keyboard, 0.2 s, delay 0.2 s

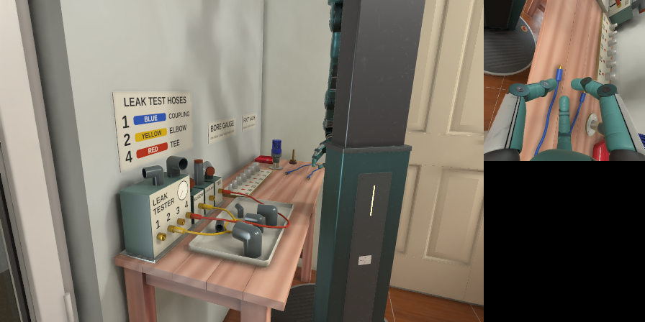R 372 340 1334, -64 65 -42, -75 -38 54, 27, tips 0 -22 152, 19 11 152, -19 11 152. Base. Camera 1211, 0 24 97, 100 -1 0

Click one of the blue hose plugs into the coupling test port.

> a9 f9 s5 i1 q7 l1
